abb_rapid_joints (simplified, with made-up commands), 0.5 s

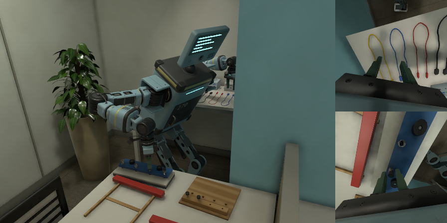R joints 100 108 -79 125 -90 78 146, 303 -514 830, 0 0 -100, -79 62 0, 25. L joints 125 145 -74 139 -79 104 -102, 114 521 931, -1 1 -100, -99 13 1, 50. Torso joints 336. Base. Camera 1137 -1180 1547, -66 64 -38, 71 70 -5
T_ROB_R: MoveAbsJ [99.8,108.3,-78.9,125.5,-90.4,77.8,146.1], v10, fine, tool0;
T_ROB_R: g_MoveTo 24.6;
T_ROB_L: MoveAbsJ [125.2,144.6,-74.3,139.2,-78.6,103.8,-102.1], v10, fine, tool0;
T_ROB_L: g_MoveTo 50.3;
Set_torso [336.1];
Set_base [0.0,0.0,0.0];

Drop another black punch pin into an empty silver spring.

T_ROB_R: MoveAbsJ [100.1,103.6,-73.2,121.5,-88.1,83.5,146.7], v80, fine, tool0;
T_ROB_L: MoveAbsJ [125.1,144.4,-74.3,139.3,-78.6,103.8,-101.8], v10, fine, tool0;
